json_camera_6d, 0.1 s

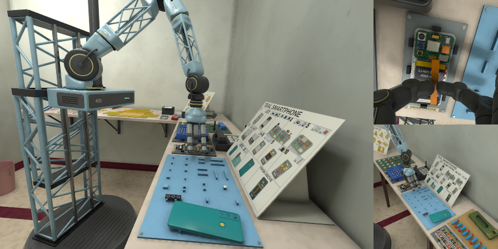R 33 90 839, -5 98 20, 9 20 -98, 2, tips 0 -14 158, 30 113 167, 0 11 160, -30 114 166. Camera 314, 6 -97 -22
{"arm": {"position": [0.033, 0.090, 0.839], "rotation": [0.995, 0.036, 0.096, 0.087, 0.201, -0.976], "gripper": 0.002, "thumb": [0.000, -0.014, 0.158], "index": [0.030, 0.113, 0.167], "middle": [0.000, 0.011, 0.160], "ring": [-0.030, 0.114, 0.166]}}

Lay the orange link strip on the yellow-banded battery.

{"arm": {"position": [0.030, 0.097, 0.856], "rotation": [0.998, 0.065, -0.022, -0.035, 0.202, -0.979], "gripper": 0.000, "thumb": [0.000, -0.012, 0.157], "index": [0.030, 0.119, 0.162], "middle": [0.000, 0.008, 0.159], "ring": [-0.030, 0.119, 0.161]}}
